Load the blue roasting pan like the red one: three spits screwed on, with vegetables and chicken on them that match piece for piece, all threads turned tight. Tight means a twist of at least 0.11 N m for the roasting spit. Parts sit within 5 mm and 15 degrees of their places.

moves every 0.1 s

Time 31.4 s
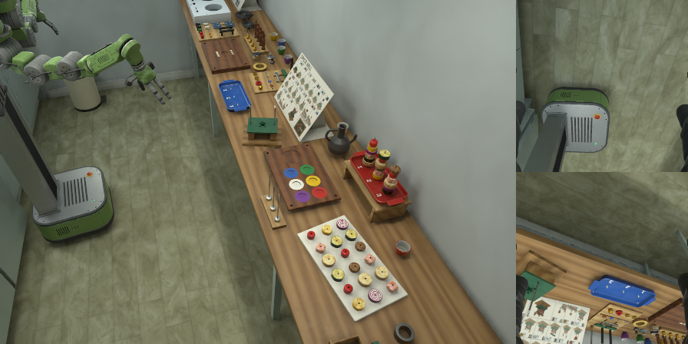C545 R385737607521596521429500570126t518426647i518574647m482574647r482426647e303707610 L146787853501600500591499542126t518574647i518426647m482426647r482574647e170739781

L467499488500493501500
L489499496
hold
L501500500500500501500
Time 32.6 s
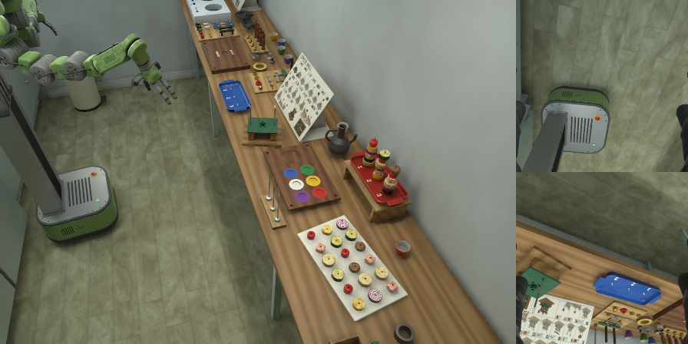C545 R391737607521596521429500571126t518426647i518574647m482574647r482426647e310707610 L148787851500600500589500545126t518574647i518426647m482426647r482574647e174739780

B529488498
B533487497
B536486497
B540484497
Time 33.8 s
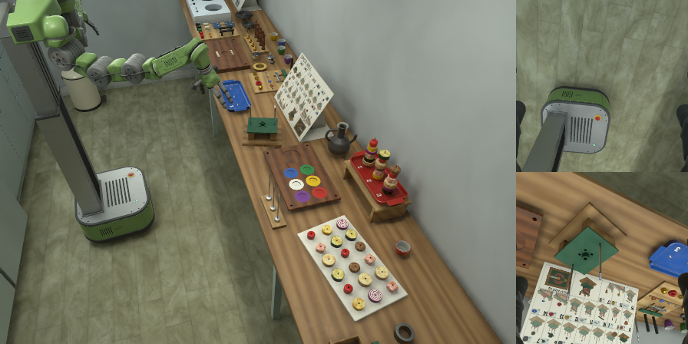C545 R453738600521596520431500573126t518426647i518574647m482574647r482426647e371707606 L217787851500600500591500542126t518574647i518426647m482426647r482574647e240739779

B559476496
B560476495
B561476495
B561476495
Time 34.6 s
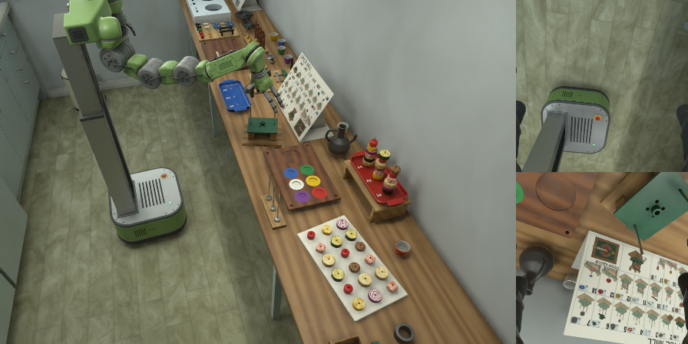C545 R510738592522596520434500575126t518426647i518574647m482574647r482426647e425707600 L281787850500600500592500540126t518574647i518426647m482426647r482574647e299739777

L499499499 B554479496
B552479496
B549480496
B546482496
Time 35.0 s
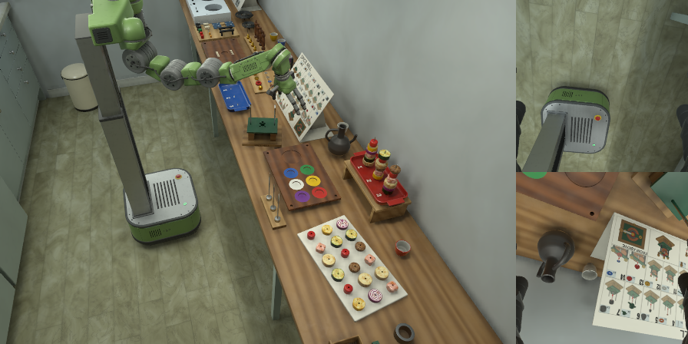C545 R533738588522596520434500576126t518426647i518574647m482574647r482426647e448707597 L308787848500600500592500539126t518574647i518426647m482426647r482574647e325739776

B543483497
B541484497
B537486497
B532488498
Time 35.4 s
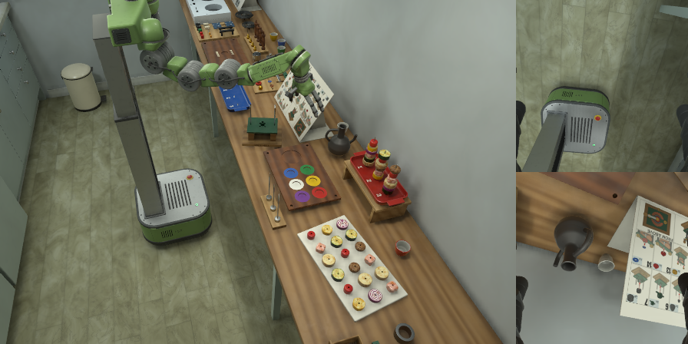C545 R551738584522596519435500576126t518426647i518574647m482574647r482426647e467707595 L328787847500600500593500538126t518574647i518426647m482426647r482574647e345739775

B528489498
B525490498
B521492498
B516494499
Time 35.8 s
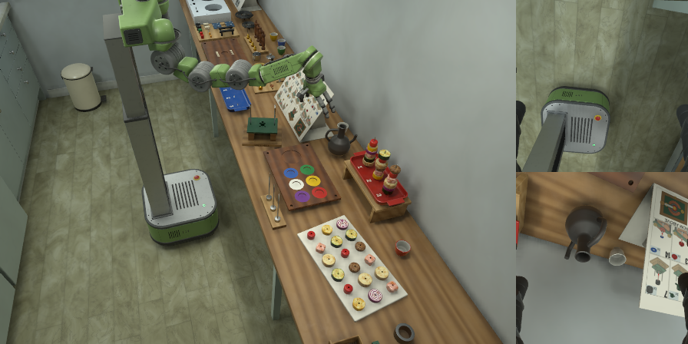C545 R561738583522596519436500576126t518426647i518574647m482574647r482426647e478707593 L339787847500600500593500537126t518574647i518426647m482426647r482574647e357739774

B511496499
B506497500
hold
hold
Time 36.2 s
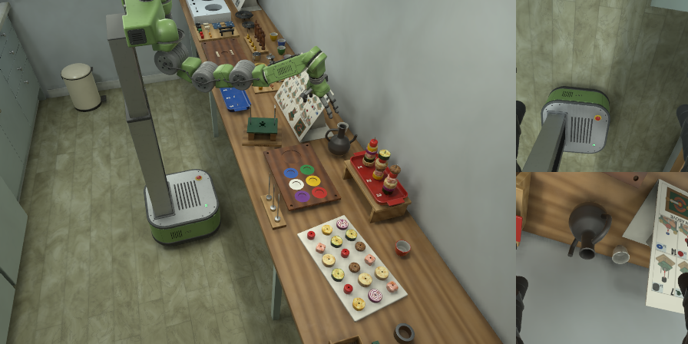C545 R563738582522596519436500576126t518426647i518574647m482574647r482426647e481707593 L342787846500600500593500537126t518574647i518426647m482426647r482574647e361739773

hold
hold
hold
hold
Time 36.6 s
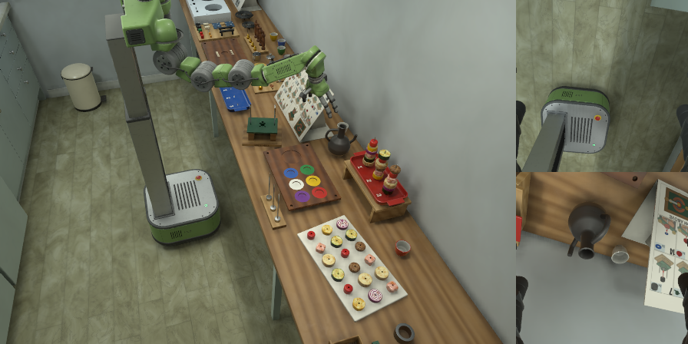C545 R563737582523596519436500576126t518426647i518574647m482574647r482426647e481707593 L341787847500600500593500537126t518574647i518426647m482426647r482574647e361739773

hold
hold
hold
R498500499 L499501499
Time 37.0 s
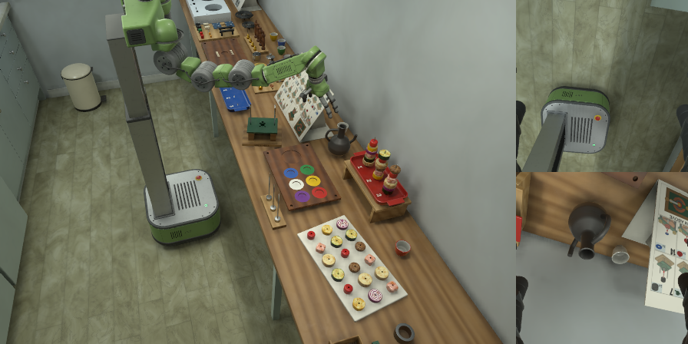C545 R563738582522596519436500576126t518426647i518574647m482574647r482426647e481707593 L342787847500600500593500537126t518574647i518426647m482426647r482574647e361739773

R499506499e501506500 L499506499e501507500
R499515500e501515500 L500514499e501515500
R499522500e500521501 L500521499e501521500
R499523499e500523500 L500524500e501522500
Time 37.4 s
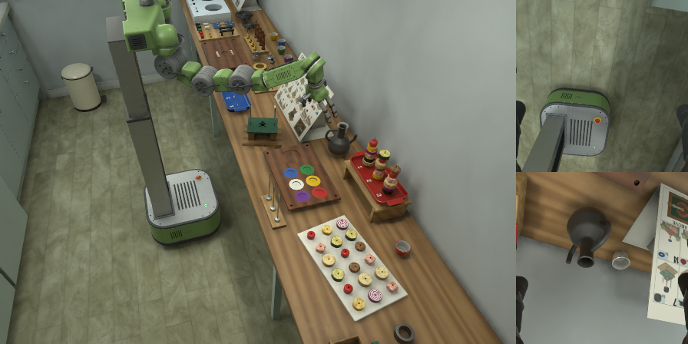C545 R563745583522596519436500576126t518426647i518574647m482574647r482426647e481713593 L342794846500600500593500537126t518574647i518426647m482426647r482574647e361744773

R499521499e501522500 L499522500e500522500
R499516499e501518500 L499516499e500519501
R499508499 L499508499e500512500
hold
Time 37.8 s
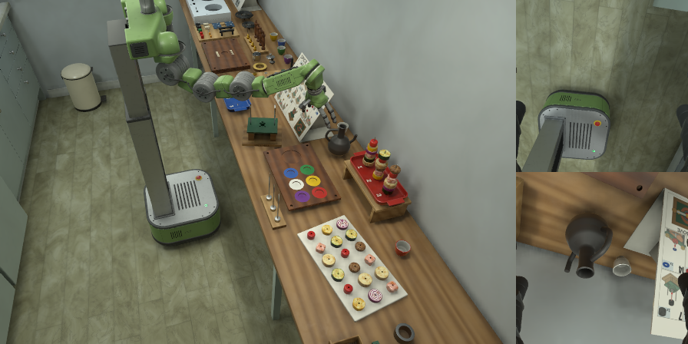C545 R563751582522596519436500576126t518426647i518574647m482574647r482426647e482721593 L342800847500600500593500537126t518574647i518426647m482426647r482574647e361752773

hold
hold
hold
R487505493501507499500t500504500i500496500m500496500r500504500
R474509486502515498500t500510500i500490500m500490500r500510500
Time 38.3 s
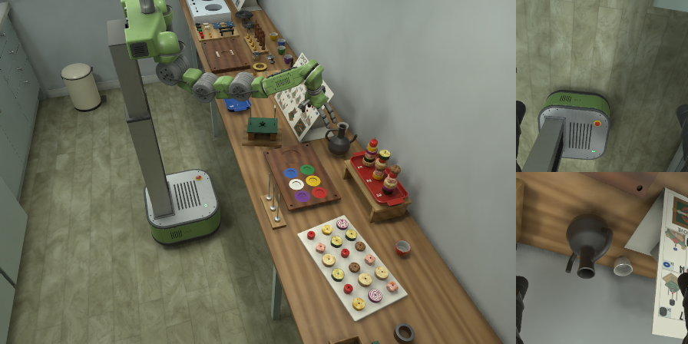C545 R562752582524595519439500579126t518427647i518573647m482573647r482427647e480724592 L342800847500600500593500537126t518574647i518426647m482426647r482574647e361752773

R463514480502521497500t500512500i500489500m500489500r500511500
R456516477502526496500t500510500i500489500m500489500r500511500
R451519474503529495500t500507500i500489500m500489500r500511500
R447523470502533495500t500505500i500489500m500489500r500511500
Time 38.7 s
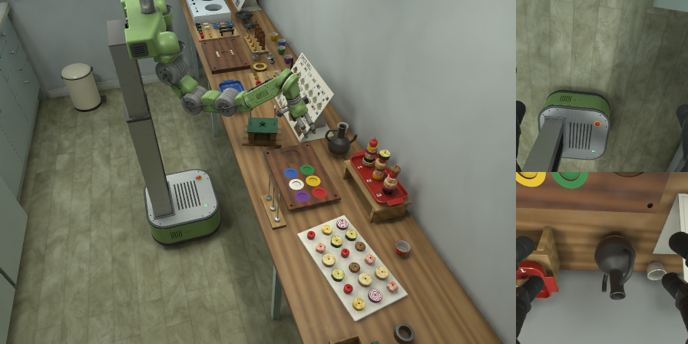C545 R544758572536593510472501596101t518441647i518558647m482558647r482442647e463743592 L342800846500600500593500537126t518574647i518426647m482426647r482574647e361752773

R447527467501536495500t500505500i500489500m500489500r500511500
R448530464501537494500t500506500i500489500m500489500r500511500
R451534461500537494500t500507500i500489500m500489500r500511500
R455537459499538494500t500508500i500489500m500489500r500511500
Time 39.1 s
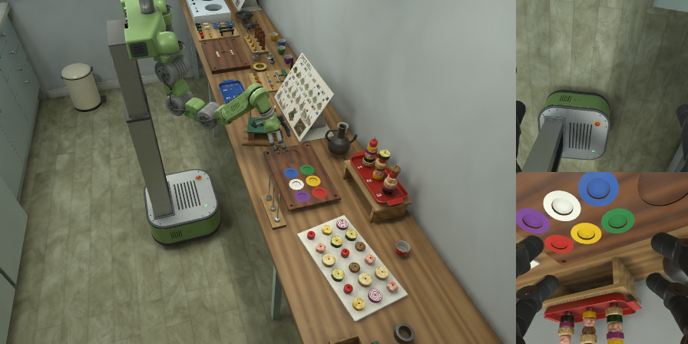C545 R522771557545589488525500597080t518449647i518544647m482544647r482456647e442763595 L342800847500600500593500537126t518574647i518426647m482426647r482574647e361752773

R460540457498538495500t500509500i500489500m500489500r500511500 L499499499
R465543456496537495500t500509500i500488500m500488500r500512500
R471545455495535496500t500509500i500488500m500488500r500512500
R479545455496532497500t500510500i500494500m500494500r500506500
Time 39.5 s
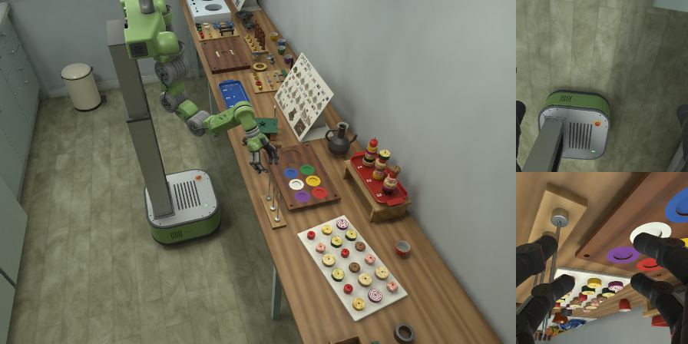C545 R507789538538584462572500570055t518460647i518530647m482530647r482470647e430777600 L341800847500600500593500537126t518574647i518426647m482426647r482574647e361752773

R489539460497523497500t500512500i500494500m500494500r500506500
R500529470497512499500t500512500
R505517481t500509498i500484496m500484496r500516496e506507494 Le500499500
R504507492t500502500i500499500m500499500r500501500
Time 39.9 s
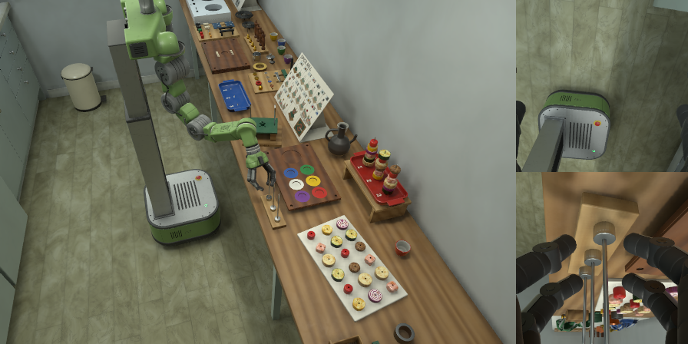C545 R505801525530582451585500552032t518474647i518522646m482522646r482478646e431781598 L342800847500600500593500537126t518574647i518426647m482426647r482574647e361752773

Rt500501500
Ri500506501m500506501r500494501
hold
hold
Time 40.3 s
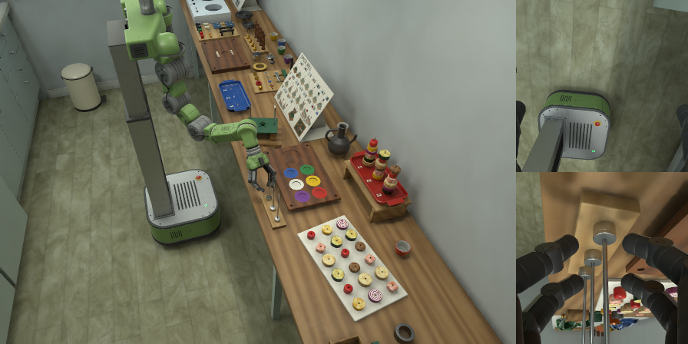C545 R505802525530582451585500552033t518475647i518524646m482524646r482476646e431782598 L342800847500600500593500537126t518574647i518426647m482426647r482574647e361752773

hold
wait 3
R501501498
hold
R501501498
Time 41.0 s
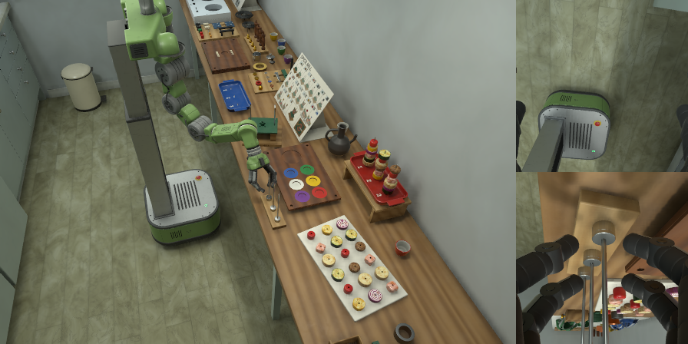C545 R505802524530582451585500552034t518475647i518524646m482524646r482476646e431782598 L342800847500600500593500537126t518574647i518426647m482426647r482574647e361752773

hold
hold
hold
R503504494
R507509488
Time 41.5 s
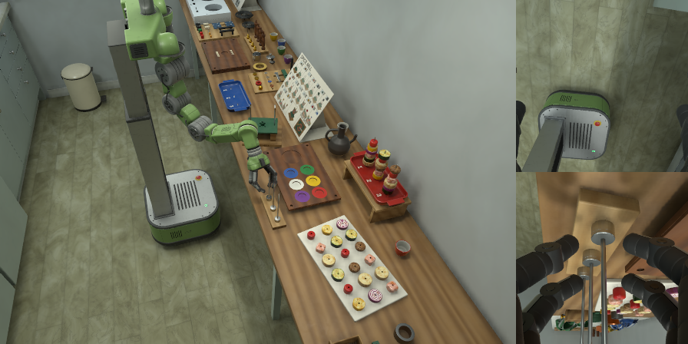C545 R506803523530582451585500552034t518475647i518524646m482524646r482476646e432782597 L342800847500600500593500537126t518574647i518426647m482426647r482574647e361752773

R509513485
R509515485
R508514487
R505512491500500499500
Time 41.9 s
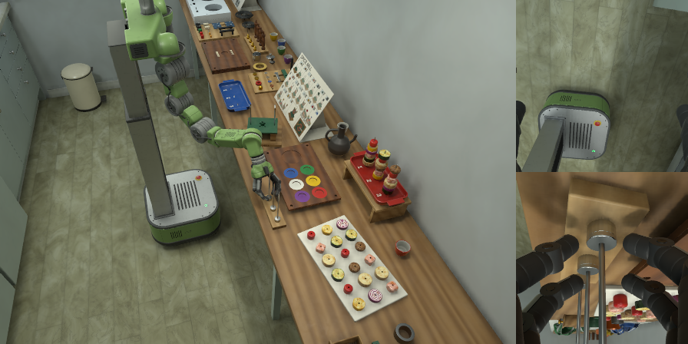C545 R510809518530582451585500552034t518475647i518524646m482524646r482476646e435781594 L342800847500600500593500537126t518574647i518426647m482426647r482574647e361752773

R502508495
hold
hold
Rt500503500i500498500m500498500r500502500
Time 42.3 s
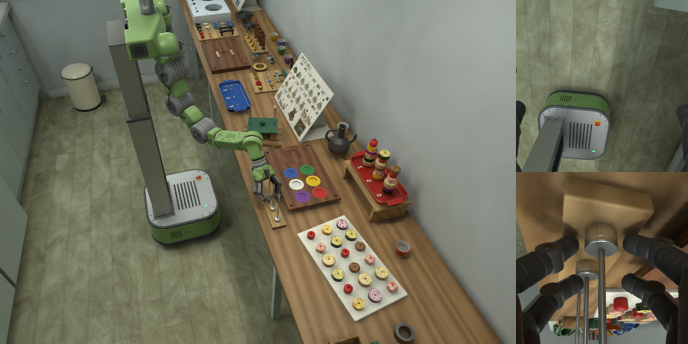C545 R511810516530582451585500552033t518475647i518524646m482524646r482476646e435781594 L342800847500600500593500537126t518574647i518426647m482426647r482574647e361752773

Rt500508500i500492500m500492500r500508500
Ri500494500m500494500r500506500
Rt500504498i500493498m500493498r500507498
Rt500508497i500488496m500488496r500512496
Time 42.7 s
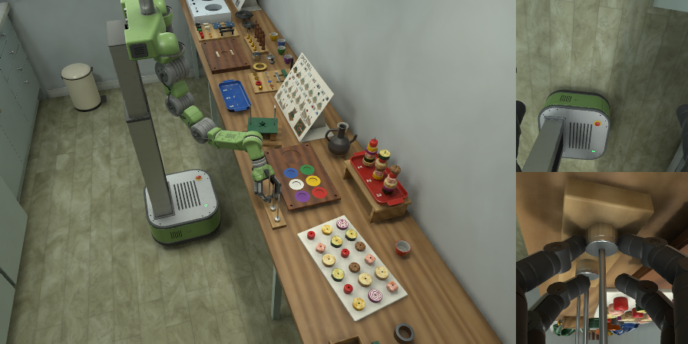C545 R511810516530582451585500552023t518481647i518519647m482518646r482482646e435781594 L342800847500600500593500537126t518574647i518426647m482426647r482574647e361752773

Rt500509496i500486495m500487495r500513495
Rt500505499i500492498m500496499r500504499
R499500499t500503499i500495499m500503501r500497501
hold
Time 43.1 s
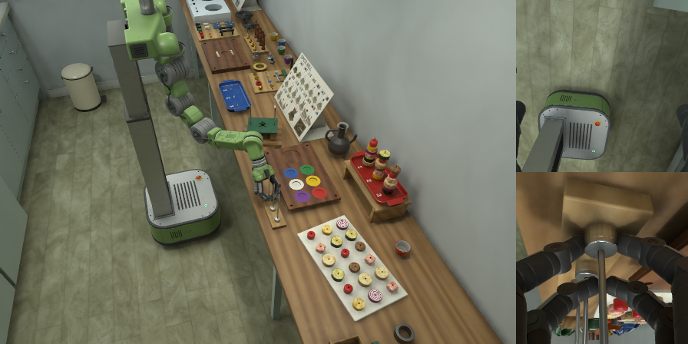C545 R511811516530582451585500552020t518482646i518518646m482509643r482491643e435781594 L342800847500600500593500537126t518574647i518426647m482426647r482574647e361752773

Rt500504499
hold
R500499499
R500490499
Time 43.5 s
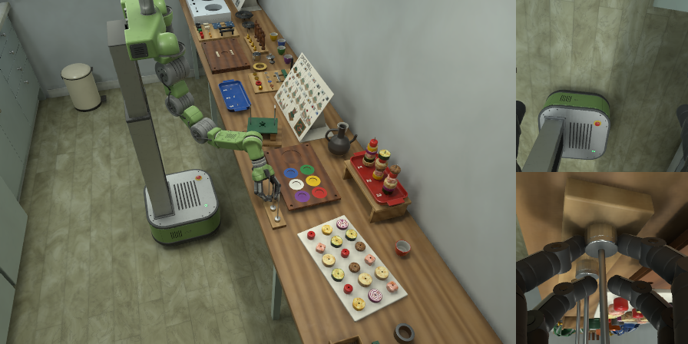C545 R511810516530582451585500552020t518482646i518518646m482512644r482488644e435781594 L342800847500600500593500537126t518574647i518426647m482426647r482574647e361752773

R500480499t500505499i500493498m500499500r500501500
R499470500
R499464505500499500500i500492498m500498500r500502500
R501461520500496500500t500506498i500490497m500497499r500503499
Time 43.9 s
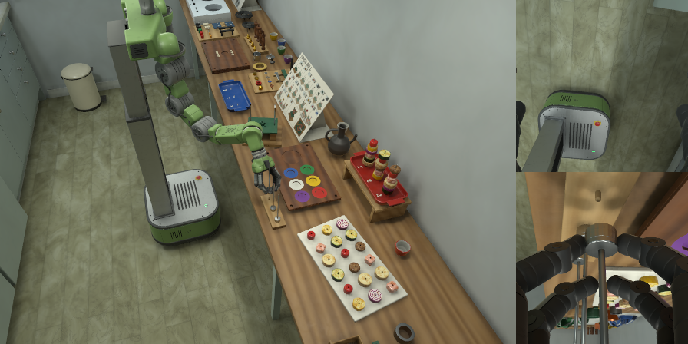C545 R511797518531582451584500554020t518482646i518518646m482511644r482489644e437778593 L342800847500600500593500537126t518574647i518426647m482426647r482574647e361752773

R503463537501493500500t500508497i500488496m500496498r500504498
R504466547501492500500t500509496i500487495m500495498r500505498
R504468551500491500500t500510496i500486495m500495498r500505498
R504469551500491501500t500511496i500484494m500495498r500506498
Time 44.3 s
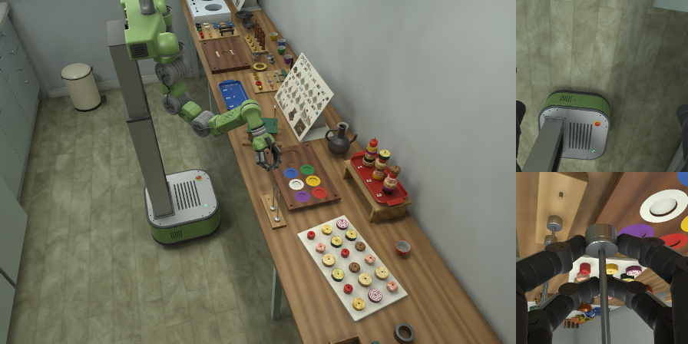C545 R513782539537581455577500564019t518483646i518517646m482507642r482493642e436775599 L342800847500600500593500537126t518574647i518426647m482426647r482574647e361752773

R504470551501490501500
R504471552501488500500
R504473553501486500500
R504476554501484500500
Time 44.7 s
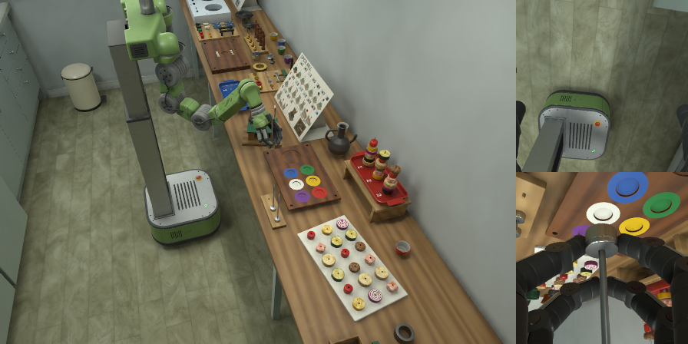C545 R516770562545581463564500577019t518483646i518517646m482507642r482494642e435771605 L342800847500600500593500537126t518574647i518426647m482426647r482574647e361752773

R503478556501481500500
R503480557501478501500
R503482558501476501500
R502485558501474500500
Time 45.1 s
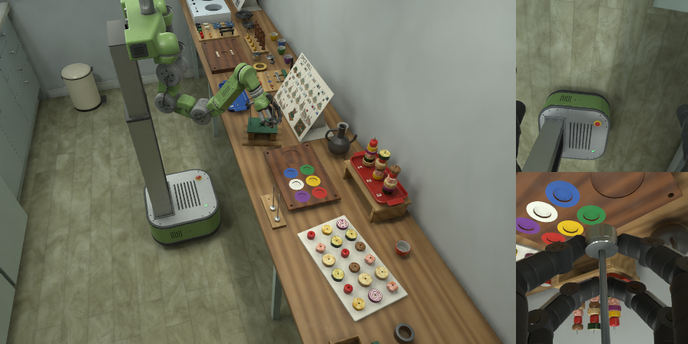C545 R518761588554582479536500593019t518483646i518517646m482507642r482494642e434767611 L342800847500600500593500537126t518574647i518426647m482426647r482574647e361752773

R502487559501472500500
R501489560501470501500
R501491560501469501500
R499493560501467500500
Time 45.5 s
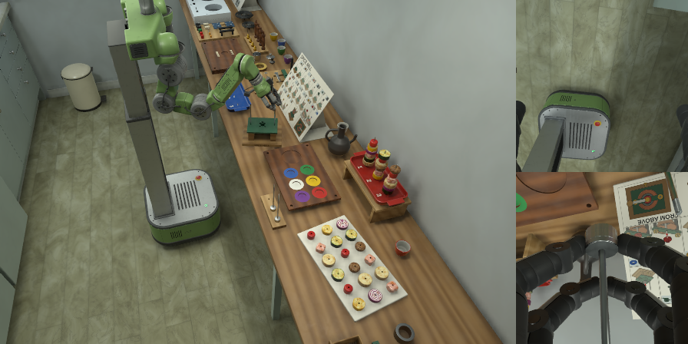C545 R519757611557582500499500600019t518483646i518517646m482507642r482494642e433764616 L342800847500600500593500537126t518574647i518426647m482426647r482574647e361752773

R498495561502465500500
R495499561501464501500
R492502561501463500500
R488505560501462500500
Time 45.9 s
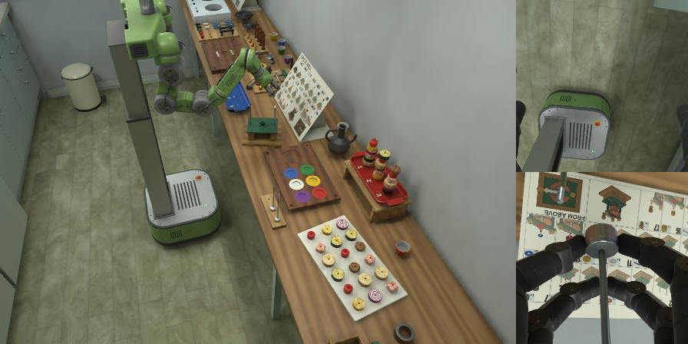C545 R516757642547582532443500582019t518483646i518517646m482507642r482494642e434761619 L342800847500600500593500537126t518574647i518426647m482426647r482574647e361752773

R485508558501461501500
R483511557501461501500
R480514556502461500500
R477517555502461500500
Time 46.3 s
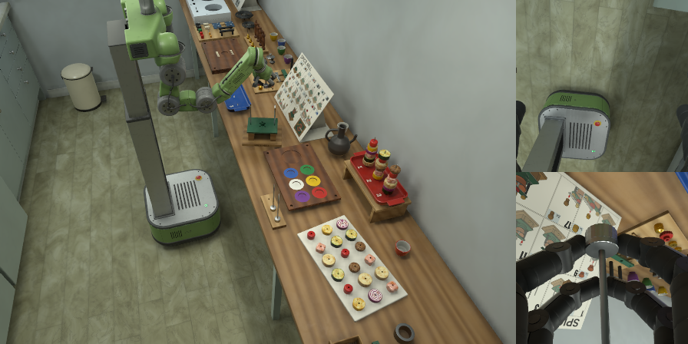C545 R510761665525582551411499545019t518483646i518517646m482507642r482494642e437760623 L342800847500600500593500537126t518574647i518426647m482426647r482574647e361752773

R475520553501461500500
R473522550501461501500
R472523548501462501500
R471525546501462500500e509494521
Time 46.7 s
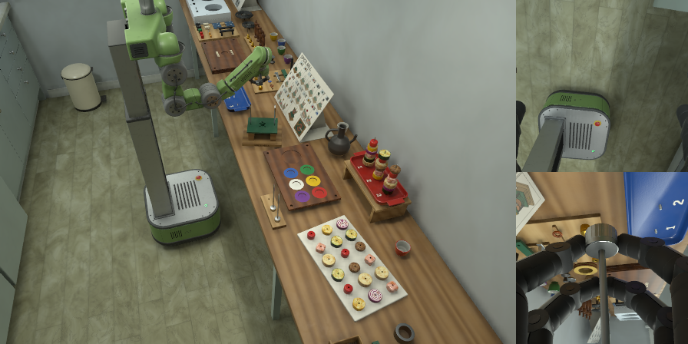C545 R498770688493582556401499489019t518483646i518517646m482507642r482494642e441759631 L342800847500600500593500537126t518574647i518426647m482426647r482574647e361752773

R469526546501462500500
R468527544500463500500
R468528544500464500500
R469527544501464500500
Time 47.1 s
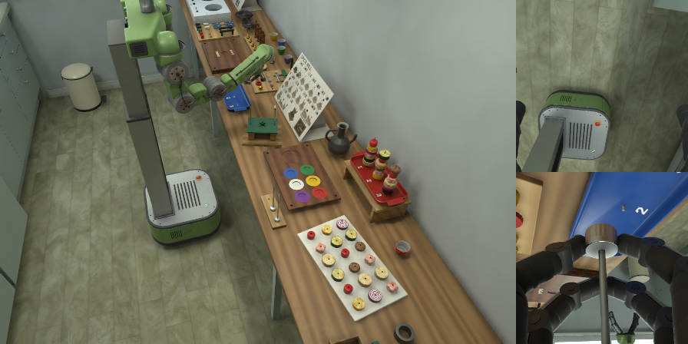C545 R483783710461582541426498433019t518483646i518517646m482507642r482494642e445756642 L342800847500600500593500537126t518574647i518426647m482426647r482574647e361751773

R469527543501463500500
R470527543501463500500
R470526543501464500500
R471525540500467500500
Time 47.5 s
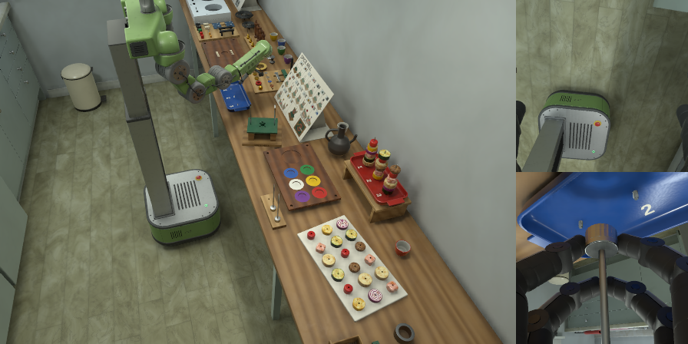C545 R470795728444582515472498404018t518483646i518517646m482507642r482494642e451753662 L342800847500600500593500537126t518574647i518426647m482426647r482574647e361752773

R472523536500470499500
R473521525501478499500
R473519513501487499500
R475517504501494499500
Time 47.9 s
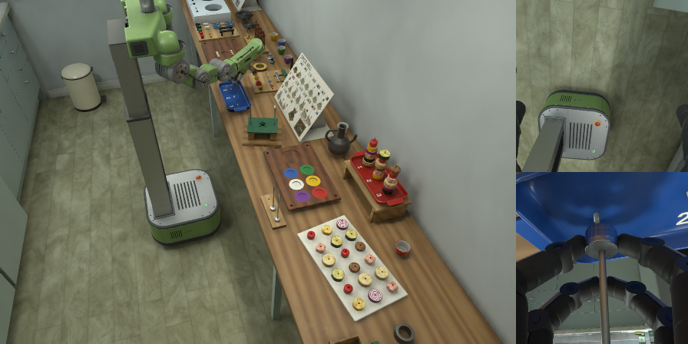C545 R460804738442582498500498400018t518483646i518517646m482507642r482494642e450752677 L342801847500600500593500537126t518574647i518426647m482426647r482574647e361752773

R479513499t500508497i500485494m500497499r500502499
R487508497t500504498i500490496m500502501r500497501
R494503498t500503499i500493497m500504502r500495502
Rt500505499i500492498r500497502
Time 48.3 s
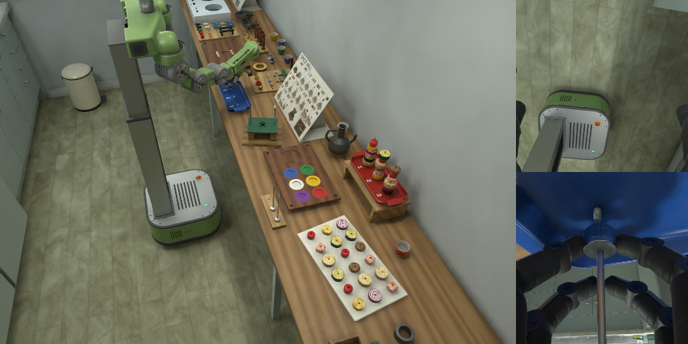C545 R454808738443582498502499400020t518482646i518517646m482509644r482491644e446757676 L342800847500600500593500537126t518574647i518426647m482426647r482574647e361751773

R500499499t500507498i500491497m500500501r500500501
Rt500508498i500490497m500497499r500503499
Rt500509497i500487496m500495498r500505498
Rt500510496i500486494m500495497r500505497
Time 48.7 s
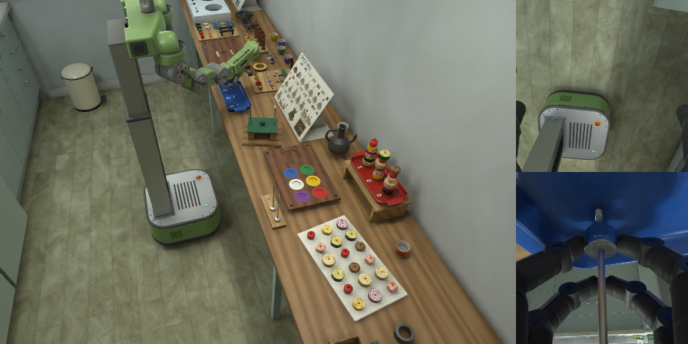C545 R454808738443582498502499400019t518482646i518517646m482507643r482493643e446757676 L342800847500600500593500537126t518574647i518426647m482426647r482574647e361751773

Rt500511496i500484493m500495497r500506497
R499498498
Rr500504498
R499498498i500485494
hold
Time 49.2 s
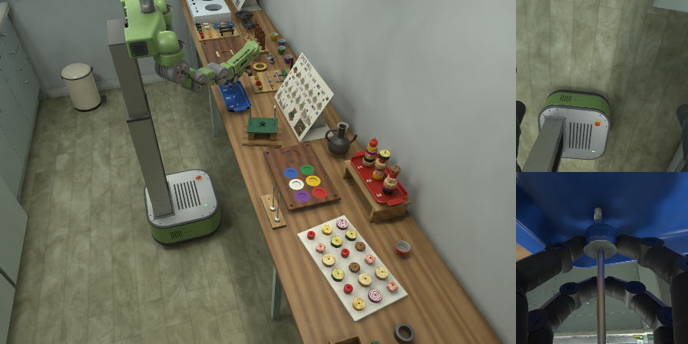C545 R454808738443582498502499400018t518483646i518517646m482506642r482494642e446756676 L342800847500600500593500537126t518574647i518426647m482426647r482574647e361751773

hold
hold
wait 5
R499503498501500500500
R500507498
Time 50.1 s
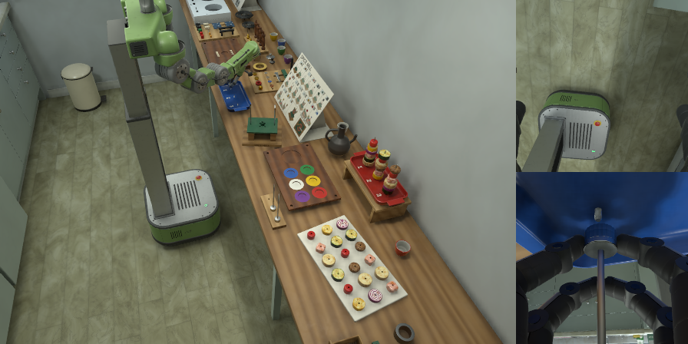C545 R454808738443582498502499400018t518483646i518517646m482506642r482494642e446757676 L342800847500600500593500537126t518574647i518426647m482426647r482574647e361751773

R500508498501500500500
R500507499
R499506499501500500500
R499506498
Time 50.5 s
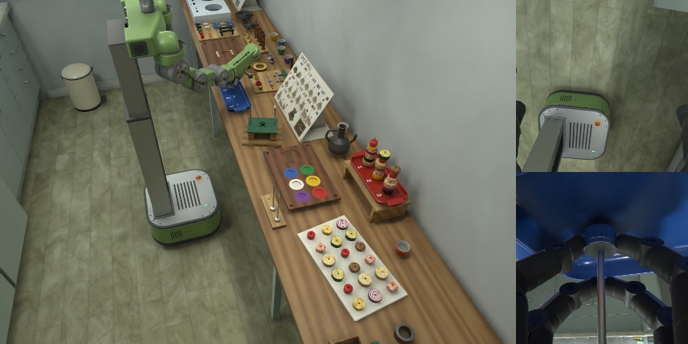C545 R455812738443582499502500400018t518483646i518516646m482506642r482494642e446759675 L342800847500600500593500537126t518574647i518426647m482426647r482574647e361751773

hold
R498501497
hold
hold
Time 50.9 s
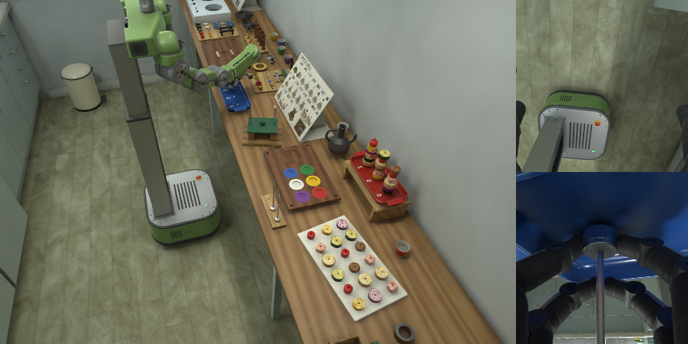C545 R455812738443582500502501400018t518483646i518516645m482506642r482494642e446759675 L342800847500600500593500537126t518574647i518426647m482426647r482574647e361751773

R498501498500512500500
R499501499500525500500
R499501499500539500500
R500501499499549501500
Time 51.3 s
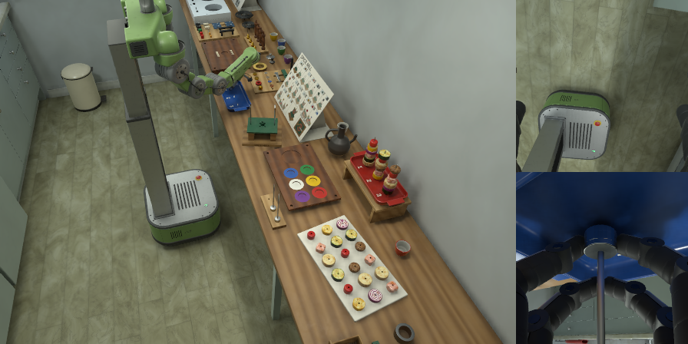C545 R455813739446582519468501405018t518483646i518516645m482506642r482494642e442769666 L342800847500600500593500537126t518574647i518426647m482426647r482574647e361751773

R500501499500554501500
R501501499500556501500
R501500499500556501500i500487495
R501500498500556501500
